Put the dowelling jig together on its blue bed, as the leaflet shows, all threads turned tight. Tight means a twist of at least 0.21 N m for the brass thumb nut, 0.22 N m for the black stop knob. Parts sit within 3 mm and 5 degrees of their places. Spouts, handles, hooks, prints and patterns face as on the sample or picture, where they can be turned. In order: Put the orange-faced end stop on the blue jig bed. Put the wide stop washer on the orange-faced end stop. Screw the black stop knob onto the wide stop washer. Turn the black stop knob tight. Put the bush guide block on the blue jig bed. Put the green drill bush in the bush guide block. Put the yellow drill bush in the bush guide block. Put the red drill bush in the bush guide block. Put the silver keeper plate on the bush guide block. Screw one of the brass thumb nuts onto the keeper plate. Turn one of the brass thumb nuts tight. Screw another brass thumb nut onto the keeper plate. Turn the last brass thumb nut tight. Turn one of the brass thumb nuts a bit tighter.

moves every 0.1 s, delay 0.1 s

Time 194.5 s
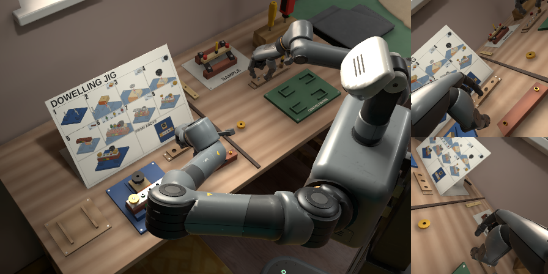C550 R554775555500600500409500541014t517525623i525567625m506544575r487540567e661745522 L498784481500600500541500409027t516483623i526424625m506456575r487460566e489700374

Re499504499 L544506546500507500500e505510552
L544507546501508500500e509511551
L544506546501508500500e514510551
L543506545501508500500e517510548
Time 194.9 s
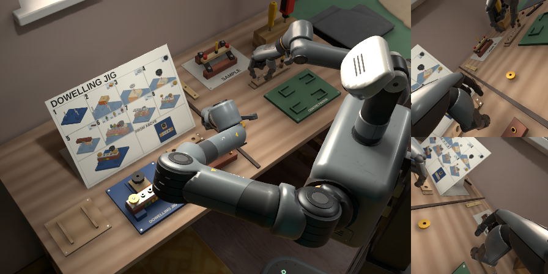C550 R554775555500600500409500541014t517525623i525567625m506544575r487540567e661745522 L517786501500600500530500405027t516483623i526424625m506456575r487460566e490705397

L542506543501507500500e522511547
L536505538501506500500
L528507530500505500500
L516509518
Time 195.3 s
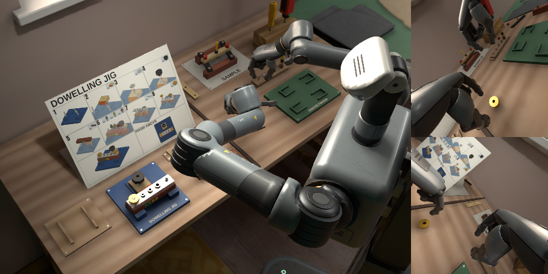C550 R554775555500600500409500541014t517525623i525567625m506544575r487540567e661745522 L534789519500600500520500402027t516483623i526424625m506456575r487460566e499709417

L507510508501501500500
L501507502
hold
hold
